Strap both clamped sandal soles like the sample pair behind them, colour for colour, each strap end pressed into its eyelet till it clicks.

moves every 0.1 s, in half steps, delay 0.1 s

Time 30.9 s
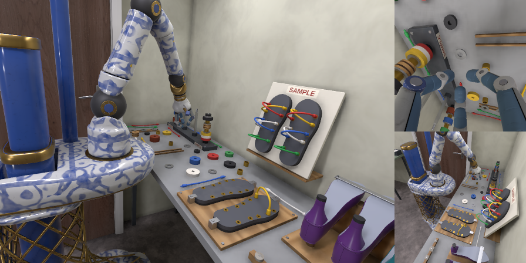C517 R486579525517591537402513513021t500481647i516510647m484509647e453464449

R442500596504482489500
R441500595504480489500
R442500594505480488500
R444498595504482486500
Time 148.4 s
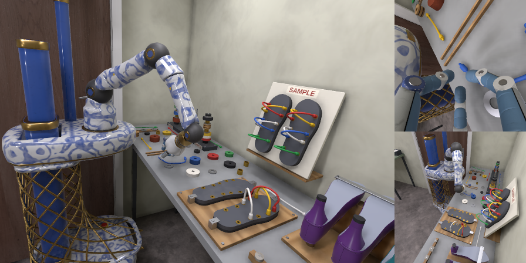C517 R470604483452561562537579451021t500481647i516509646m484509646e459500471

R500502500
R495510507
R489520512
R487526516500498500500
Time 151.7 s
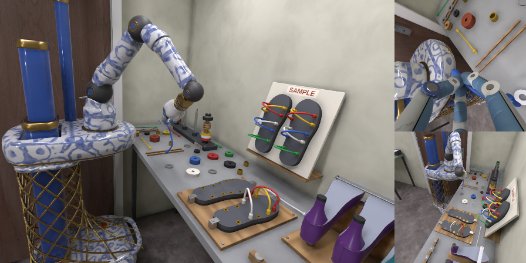C517 R466567487451562562538579451000t500499646i507504649m493505649e441477480

hold
hold
hold
hold
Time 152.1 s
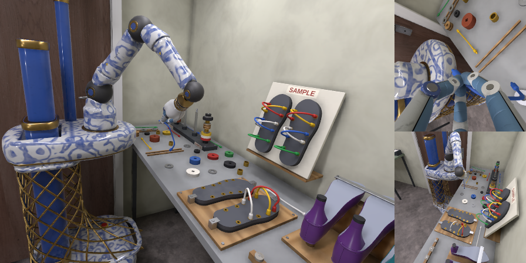C517 R466566487451561562538579452000t500499646i507504649m493505649e442477480

hold
hold
hold
hold
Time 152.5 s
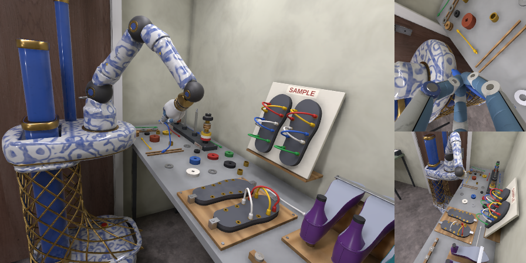C517 R466567487451561562538579452000t500499646i507504649m493505649e442477480

hold
hold
hold
hold
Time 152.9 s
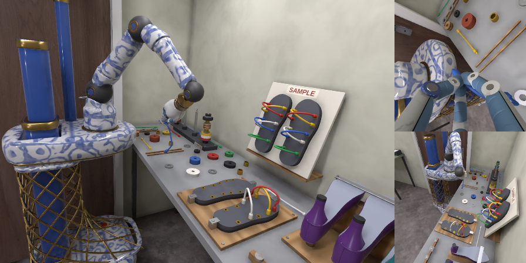C517 R466567487451561562538579452000t500499646i507504649m493505649e442477480

hold
hold
B500498500
B500494500
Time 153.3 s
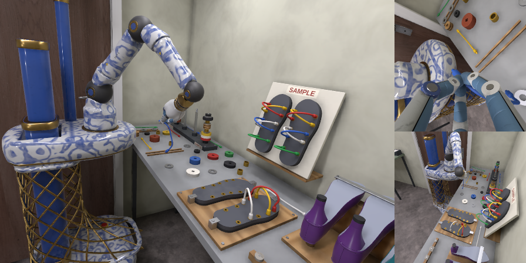C517 R466567487451561562538579452000t500499646i507504649m493505649e442477480

B500487500
B500478500
B500471500
B499464500
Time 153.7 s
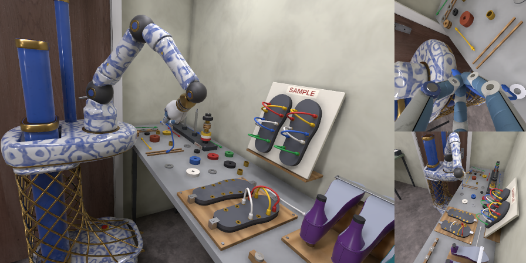C517 R469566481451561562538579452000t500499646i507504649m493505649e444477475

B499459500
B499454500
B500450500
B500447500
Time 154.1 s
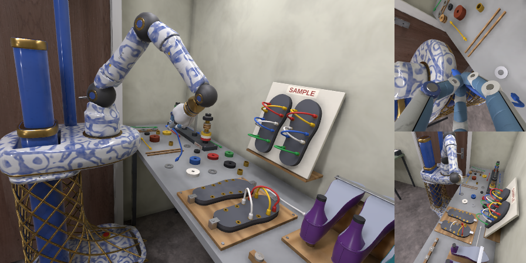C517 R478567466451561562538579452000t500499646i507504649m493505649e452477461

B500446500
B499445500
B499447500
B499448500
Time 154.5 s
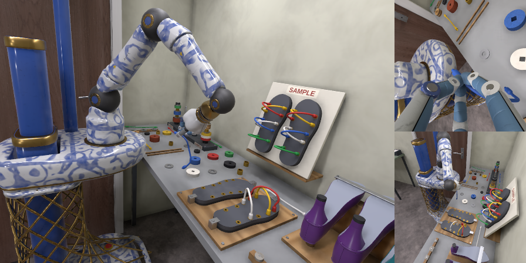C517 R489567446451561562538579452000t500499646i507504649m493505649e463477441

B500451500
B500456500
B499461500
B499468500
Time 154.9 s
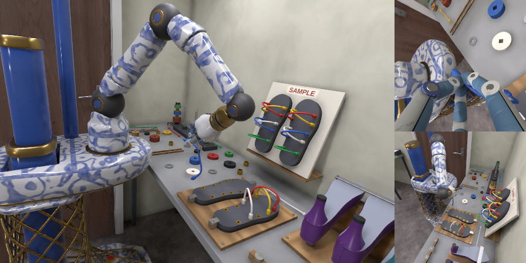C517 R499567429451561562538579452000t500499646i507504649m493505649e473477424

B500474500
B500482500
B500490500
hold
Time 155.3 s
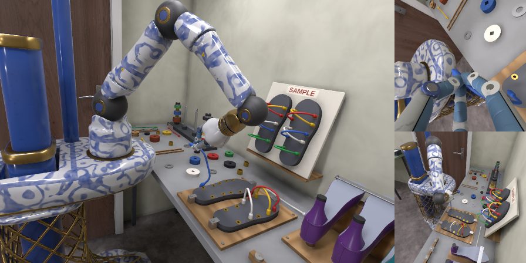C517 R504567421451561562538579452000t500499646i507504649m493505649e479477414

hold
hold
hold
hold
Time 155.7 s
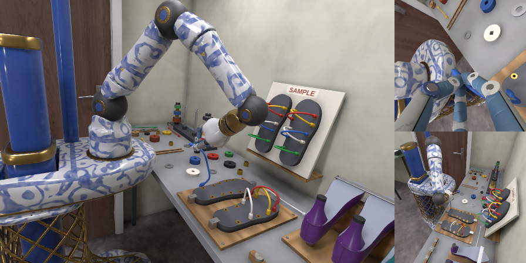C517 R504567421451561562538579452000t500499646i507504649m493505649e479477413

hold
R496482480500498500500
R497466461499494498500
R503468459495478494500
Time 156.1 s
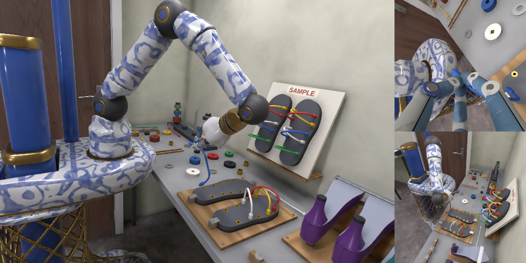C517 R503564418451561562538579452000t500499646i507504649m493505649e479477413

R513482471491464492500
R519490479490456490500
R522494482490454488500
R523498481491452486500
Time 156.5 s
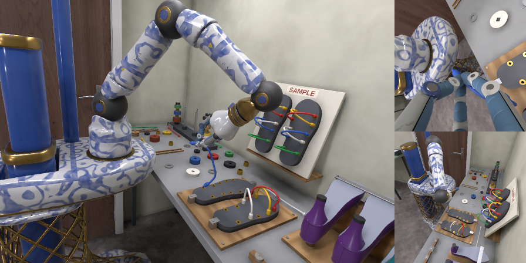C517 R506561411441568544555573459000t500499646i507504649m493504649e479477414

R526500484491452486500
R525502487493454485500
R525502487495454484500
R525504487496452485500
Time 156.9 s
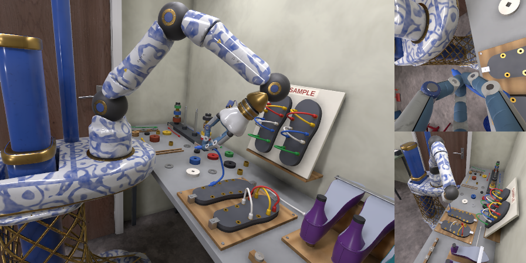C517 R511561407438576520573565477000t500499646i507504649m493504649e480477418

R525506487497454484500
R525506487499454483500
R527506488499454483500
R527508488500454484500
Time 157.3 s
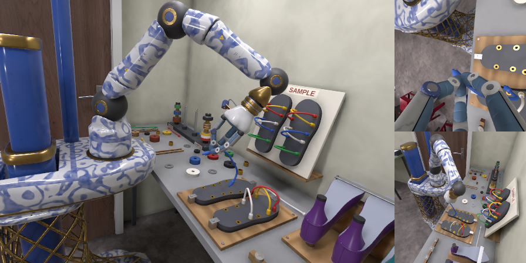C517 R516562404445583499583555503000t500499646i507504649m493504649e480476421

R527508488503454485500
R527508488505452483500
R525508490505454483500
R525510490506454485500
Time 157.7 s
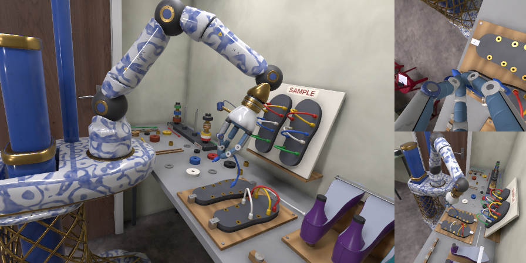C517 R522565401457589484583546533000t500499646i507505649m493504649e477474423

R524510488507454486500
R524510488509454485500
R525510490510454487500
R525508490511454488500
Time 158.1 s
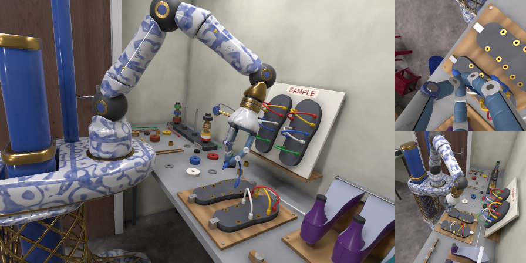C517 R528567398473594477571535561000t500499646i507505649m493504649e474472422

R524510488511454488500
R524510488512454490500
R522510489514454491500
R522512489515454493500
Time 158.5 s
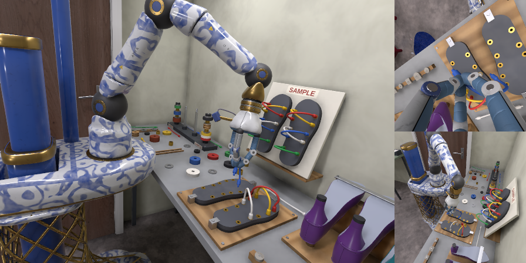C517 R533569396487597479549524584000t500499646i507505649m493504649e471470420

R522510489515454493500
R521510488515454493500
R522510489516454495500
R521512491516454497500
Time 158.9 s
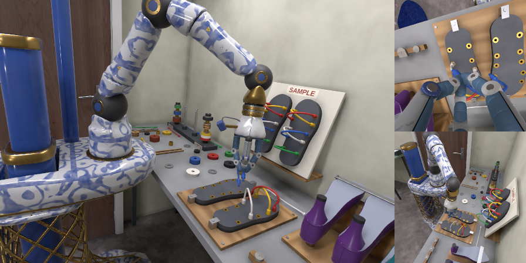C517 R538572394497599487519513597000t500499646i507505649m493504649e470471416

R518512490516454500500
R518512490516454500500
R518510490517454502500
R518510490515452503500
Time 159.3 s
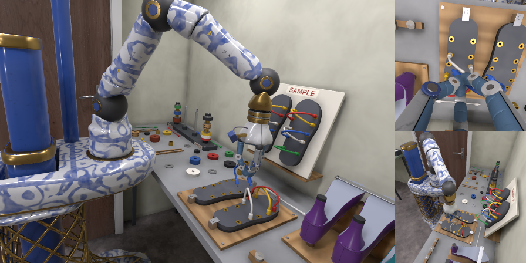C517 R542574392500600499486501599000t500499646i507505649m493504649e472473409

R518512490515452503500
R518512490515454506500e522536454
R516512492515454506500
R516512492514454507500
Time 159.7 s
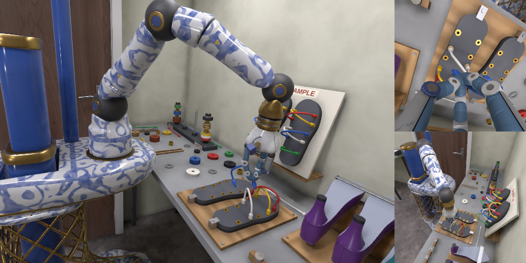C517 R546577391495599509454490588000t500499646i506505649m493504649e476480400

R516512495513456510500
R519516492516460513500
R522524489517466515500
R525538487518478519500
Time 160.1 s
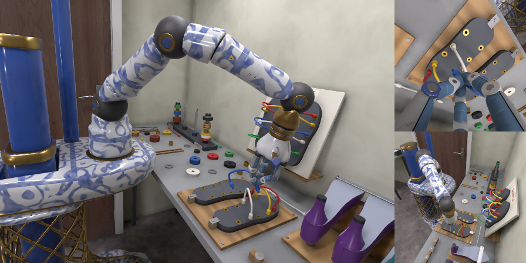C517 R549579389483597517431476569000t500499646i506505649m493504649e483490394

R525550487516492520500
R520560489511500514500
R509556495
R503534500
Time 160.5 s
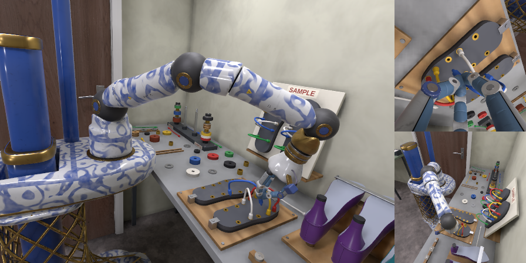C517 R554590387471592525431462561000t500499646i506505649m493504649e495509390

hold
R500500500
hold
hold
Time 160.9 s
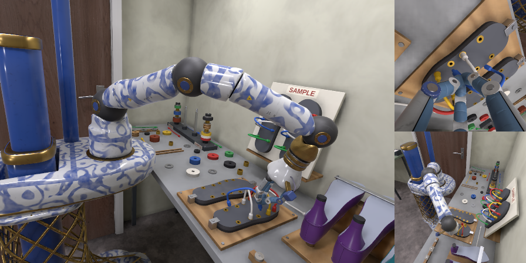C517 R554593387472593525431462561000t500499646i506505649m493504649e496512390

hold
R502502499498500501500
R504514502496496511500
R507526505492494519500
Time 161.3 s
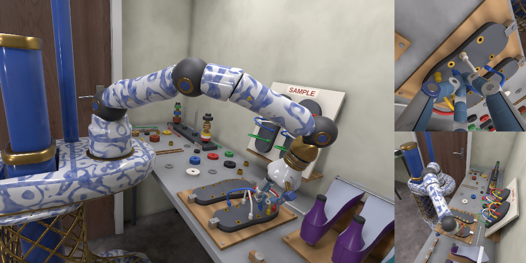C517 R554593387471593524431462561000t500499646i506505649m493504649e496512390

R505526506493496516500
R500516503
R498510501
R500512503
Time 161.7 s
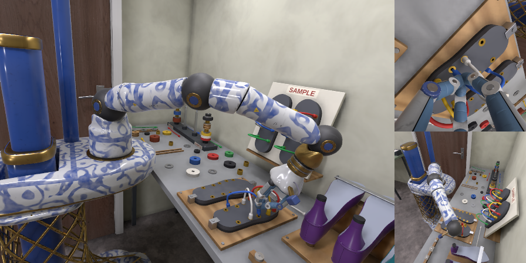C517 R554597388462590520433458561000t500499646i506505649m493504649e502521394

R501516502
R502518499
R505514496494500489500
R506510498489500478500t500532473i456473451m542474453
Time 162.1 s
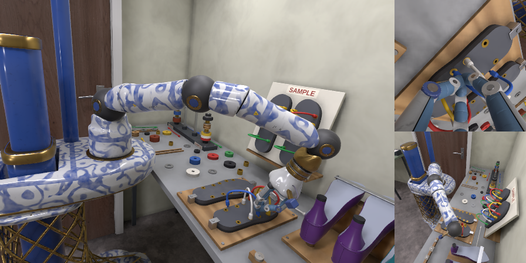C517 R554600388462591520433459561000t500500646i506506649m493505649e502522394

R503508497486500473500t500530475i458474454m541475456
R503510497486500473500
R503510497490500482500t500529477i459474457m540476459
Rt500526481i462476464m537478466
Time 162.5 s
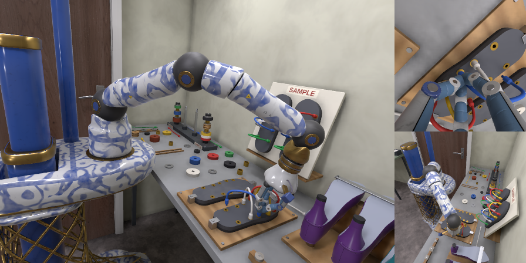C517 R556600387479597511427477564000t500500646i506506649m493505649e496509393

R502512499t500522484i466478470m533480471
Rt500519488i470481476m529482477
R500512500499500498500t500515491i475484482m524485483
Rt500513493i478485485m521487486
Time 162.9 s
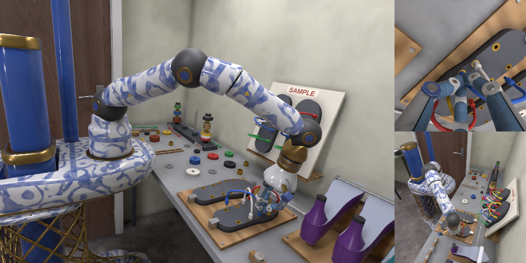C517 R556600387480597511427478564000t500499646i506506649m493505649e495507393

R497510503492500496500t500507495i484489489m515490490
R494510505486500493500t500495498i497496494m503497495
R489506512482498491500t500487500i506502497m494502498
R485504513482498491500t500488500i507504498m493504499
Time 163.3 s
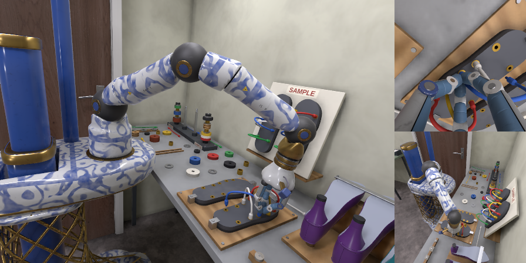C517 R555600387483599505426485565000t500495646i508504648m492504647e494503394

R489502509488500495500i506505499m493505500
R495500504i505504500
R498498501i504504500m499501500
Ri504504501
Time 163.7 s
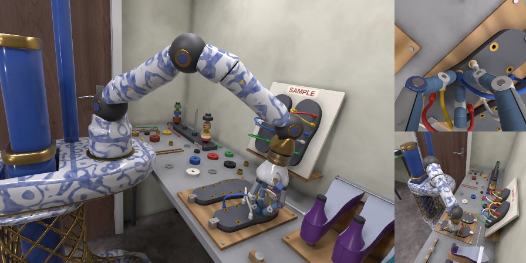C517 R554600389486599498425491566016t500484647i513507645m485508646e492498398

hold
Ri502504502
Rt500501500i503504502
R496500501t500505500i498500501m504498500
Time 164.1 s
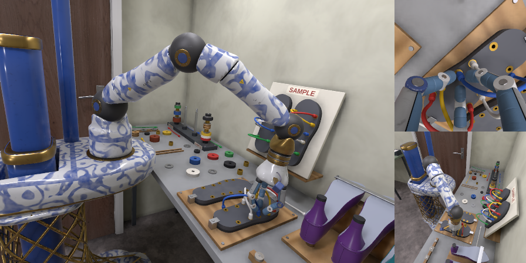C517 R554600389487599498425491566017t500484647i516508646m486508646e492498398

R493500504i497499500
Rt500505500i496499500m504498500
R497500503i496499501m504498500
R500504500
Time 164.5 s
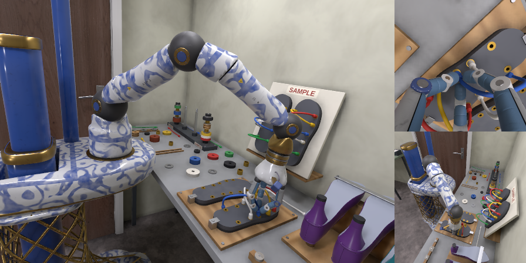C517 R553600389487599498425491566008t500490647i512506646m489506647e492497398

R504506499i499501500m501499500
R506512498t500505498i494498497m506496497
R506518498t500509496i489494494m510493494
R503520497t500505497i493496496m507496496
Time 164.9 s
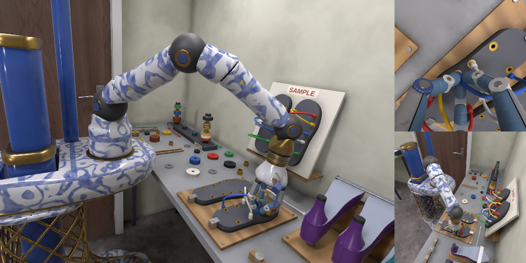C517 R554601389486599498425491566004t500492646i510506646m492506646e492498398

R502524499t500505498i494496497
R500524500
Rm506495497
Rt500504498
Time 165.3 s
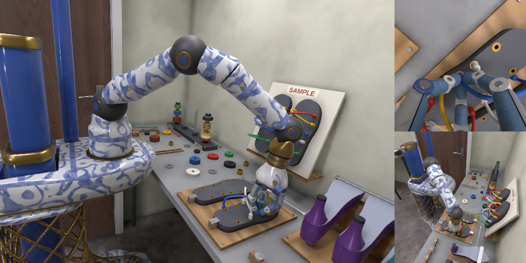C517 R554602389486599497425491566003t500493646i510507646m492506646e493499398

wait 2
R497508500t500502499i495497498m504496498
R498496501500500500500t500496500i500499499m499500499
R498476501500502500500t500491501i504502501m494503501
R494452502499504498500t500491501i505503501m493504501
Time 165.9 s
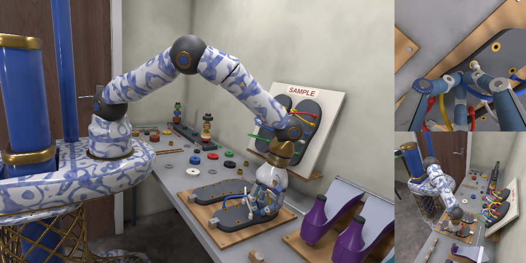C517 R554602389486599497425491566004t500491646i510506645m492505646e493499398

R490442503496520498500t500493501i505504501m493504501
R485452504495540497500t500497500i504503500m496502500
R484468505495552497500i502503500
R482474507495556497500
